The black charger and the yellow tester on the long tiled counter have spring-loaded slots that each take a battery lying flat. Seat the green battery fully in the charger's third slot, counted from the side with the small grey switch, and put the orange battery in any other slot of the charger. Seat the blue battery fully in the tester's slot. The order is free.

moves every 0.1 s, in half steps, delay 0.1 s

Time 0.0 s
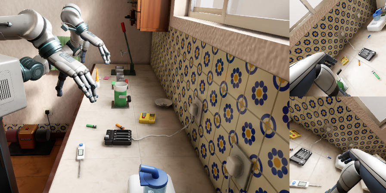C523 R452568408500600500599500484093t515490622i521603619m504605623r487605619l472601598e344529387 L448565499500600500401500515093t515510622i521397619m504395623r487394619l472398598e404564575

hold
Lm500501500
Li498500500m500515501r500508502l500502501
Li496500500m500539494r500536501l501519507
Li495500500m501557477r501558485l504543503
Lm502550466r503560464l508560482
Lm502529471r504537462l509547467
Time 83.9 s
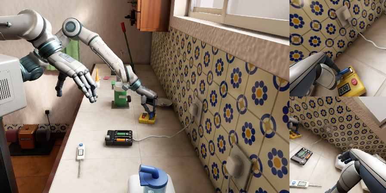C523 R452568407500600501599500484093t515490622i521603619m504605623r487605619l472601598e344529387 L514625495511599487402512514000t515459621i516437622m507468570r492471564l483469557e418540542

L503504501488502517500t503486494i503518495
L502502495491500513500t502486494i503517495
L501502493492500511500t502487494i503516495
Lt501487495
L501502502
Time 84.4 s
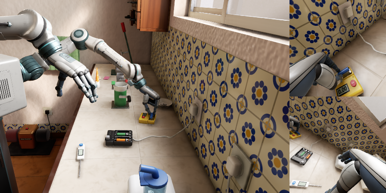C523 R452568408500600501599500484093t515490622i521603619m504605623r487605619l472601598e344529387 L514626494497598478401500515000t516460621i517437622m507468570r492471564l483469557e420549549

Lt501487495i501515496
Lt502486494i501514496
hold
L501500502500502500500
L503502505503504501500
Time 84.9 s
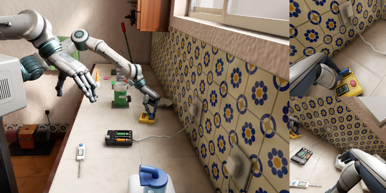C523 R452568408500600501599500484093t515490622i521603619m504605623r487605619l472601598e344529387 L514626495497597478401500515000t516460621i516438622m507468569r492471564l483469557e420549549

hold
L502502499
L502502499
L500502500
hold
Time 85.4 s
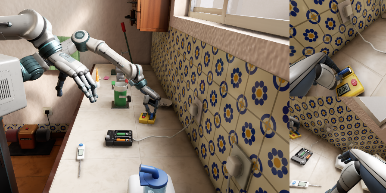C523 R452568408500600501599500484093t515490622i521603619m504605623r487605619l472601598e344529387 L515626495496598479401500516000t516460621i516438622m507468569r492471564l483469557e421550549

L500502500
L500504500
hold
L500504500
hold
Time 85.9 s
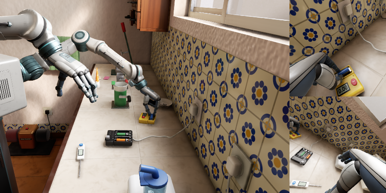C523 R452568408500600501599500484093t515490622i521603619m504605623r487605619l472601598e344529387 L515627495496598479401500516000t516460621i516438622m507468569r492471564l483469557e421550549

L500500500t501487495
hold
hold
hold
hold
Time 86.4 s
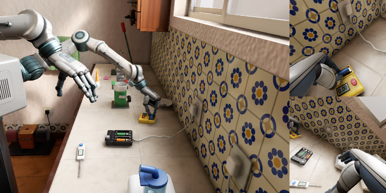C523 R452568408500600501599500484093t515490622i521603619m504605623r487605619l472601598e344529387 L515627495496598479401500516000t515460621i516438622m507468569r492471564l483469557e421550549

hold
L501500502
L501500502502502499500
L500500500504502500500
L500500500506502499500
hold
L502500499502500499500
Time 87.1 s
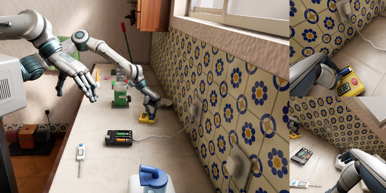C523 R452568408500600501599500484093t515490622i521603619m504605623r487605619l472601598e344529387 L515627496496598482402500518000t515460621i516438622m507468569r492471564l483469557e421549548

L502500499502500499500
hold
Lt501490496i501510497
Lt500497499i500504499
Lt500501500i500499500r500499500
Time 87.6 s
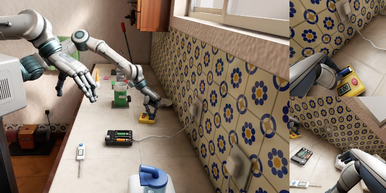C523 R452568408500600501599500484093t515490622i521603619m504605623r487605619l472601598e344529387 L515627496497599483402500518000t515461621i516437622m507468570r492471564l483469557e421549548

Lt500503500i500497500r500499500
Lt500503500r500501500
Lr500501500
Li500501500
Li500504500
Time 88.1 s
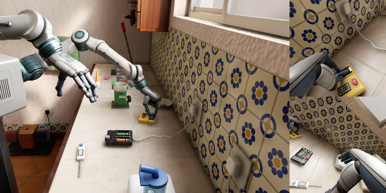C523 R452568408500600501599500484093t515490622i521603619m504605623r487605619l472601598e344529387 L515627496497599483402500518000t515464621i516434622m507468570r493471565l483469557e421549548

Li500505500
hold
Li500504499
L498500501i500504499
L498498501i500504499
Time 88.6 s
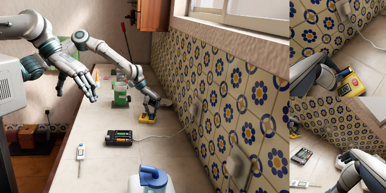C523 R452568408500600501599500484093t515490622i521603619m504605623r487605619l472601598e344529387 L515627496497599483402500518000t515464621i516438622m507468570r493471565l483469557e421549548

L500490500
L499482498
L501478493i500503500
L502480490
Lt500500499i500501500m500500501
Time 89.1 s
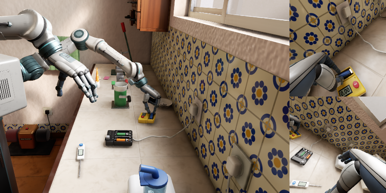C523 R452567408500600501599500484093t515490622i521603619m504605623r487605619l472601598e344529387 L515623494497599483402500518000t515465622i516441622m507468570r493471565l483469557e421548547

L501498497t500506500i499496501m500500503r499500503l500500502
Lt500507500i499493501m500499511r499498509l500500509
L500500500i499493501m500498512l500500506
Lm499497509r500499506l500499509
L501500502m499497507r500499504
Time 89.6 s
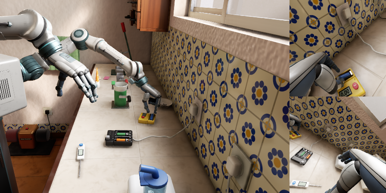C523 R452568408500600501599500484093t515490622i521603619m504605623r487605619l472601598e344529387 L515623494497599483402500518006t515471621i515435623m507467581r492470573l483469564e421548547

L503500505508500498500i500499500l500499506
L504498507514500497500t500501501m500499503r499499502l500499502
L504496507519500497500m500499502l500499502
L504498509517500498500
L503498505510500497500
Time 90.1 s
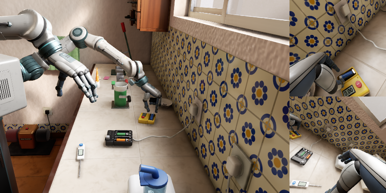C523 R452568408500600501599500484093t515490622i521603619m504605623r487605619l472601598e344529387 L516622496499600495402500518009t515472622i515433623m506464587r491468578l482468570e421544542

hold
hold
hold
Lt501491500i502505500
Lt501490500i503508499
Lt501489499i502508499
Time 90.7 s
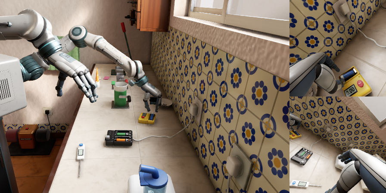C523 R452568408500600501599500484093t515490622i521603619m504605623r487605619l472601598e344529387 L516622497499600496402500518004t516468622i516436623m506464587r491468578l482468570e420544542

Lt501490498i502508498
hold
Li502505499
Li501506498
hold
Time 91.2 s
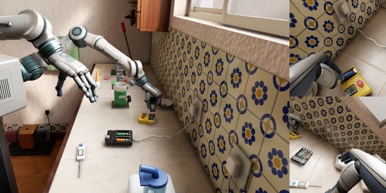C523 R452568408500600501599500484093t515490622i521603619m504605623r487605619l472601598e344529387 L516622497499600496402500518000t517458621i519445621m506463587r491468578l482468570e420544542

Li501503499
Li501504498
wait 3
L500502500
L501504502
L501508502
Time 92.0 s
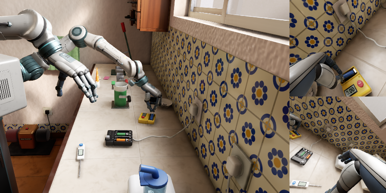C523 R452568408500600501599500484093t515490622i521603619m504605623r487605619l472601598e344529387 L516622497499600496402500518000t517459622i521448620m506463587r491468578l482468570e421544542

L501512502
L500512500
L500510500
L500512500t500496499
L500516500t500494498
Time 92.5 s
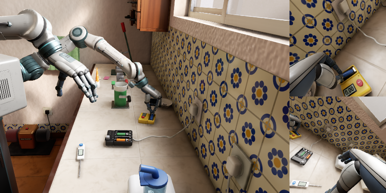C523 R452567408500600501599500484093t515490622i521603619m504605623r487605619l472601598e344529387 L516624497500600496402500518000t517459621i521448620m506463587r491468578l482468570e421544541

L501520502t500492497
L501524502t501490497
L503528501t501488496
L505532502t500489497
L505534502t500490497i499504499
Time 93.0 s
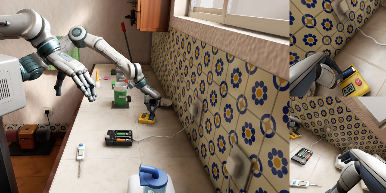C523 R451567408500600500599500484093t515490622i521603619m504605623r487605619l472601598e344529387 L516625497500600496402501518000t517456620i521447620m506463587r491468578l482468570e421544541

L503522501t500494498i499504499
L499526503t500496499e507512501
L501530502i500506498
L504536503
L504540503
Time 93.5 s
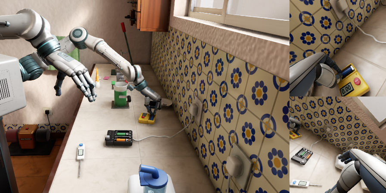C523 R451567408500600501599500484093t515490622i521603619m504605623r487605619l472601598e344529387 L516628497501600496402502518000t516456620i521446621m506462587r491468578l482468570e422546541

L502546504
L509508500501500502500t500498500
L509508500t501498500
Li499507497
L498512501500500500500
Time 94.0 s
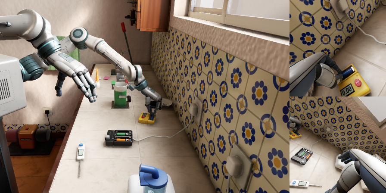C523 R452568408500600500599500484093t515490622i521603619m504605623r487605619l472601598e344529387 L517627497501600496402501518000t516459622i521448620m506463587r491468578l482468570e422546541

Li500504499
hold
Lt500499499i499503499
L503494501t499526500i496480503
L501468502t499533499i496475503
